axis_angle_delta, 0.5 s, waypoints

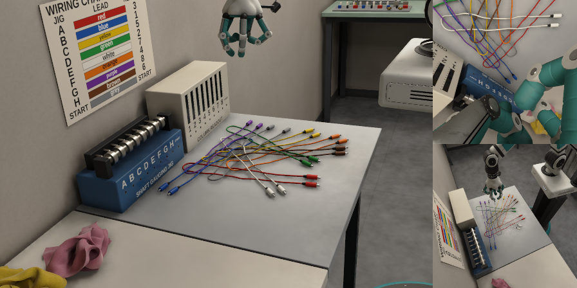R 556 125 330, 1 20 -98, 4 98 20, 35, tips 0 28 100, 26 -8 108, 15 20 147, -15 20 147, -26 -9 108. Camera -70 1227 666, 50 -75 -43, -85 -52 -8

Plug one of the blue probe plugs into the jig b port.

position: 7.0 18.9 -1.0; rotation: 0.97 -0.09 -0.20 14.5; gripper: 3.5; thumb: 0.0 0.0 0.0; index: 0.0 0.0 0.0; middle: 0.0 0.0 0.0; ring: 0.1 0.0 0.0; little: 0.0 0.0 0.0
